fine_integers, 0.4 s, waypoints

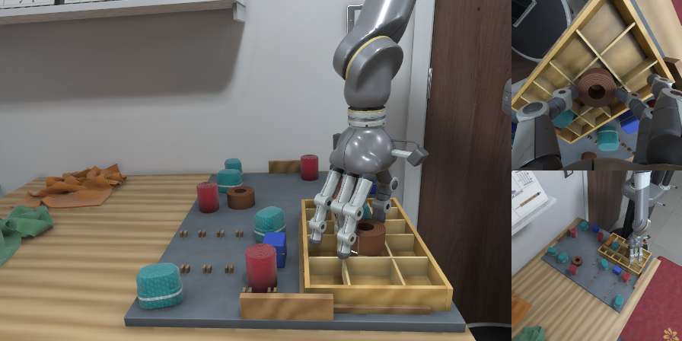R 475 278 107, -1 -2 -100, 61 79 -2, 65, tips 0 -45 176, 30 94 176, 0 43 178, -30 94 176. Camera 504 932 423, 23 -92 -31, -97 -22 -6
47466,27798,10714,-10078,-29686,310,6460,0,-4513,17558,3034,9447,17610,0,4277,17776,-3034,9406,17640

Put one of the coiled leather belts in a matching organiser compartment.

47459,27747,8281,-10089,-29701,306,4968,0,-3763,17458,3034,9437,17618,0,3126,17626,-3034,9414,17633
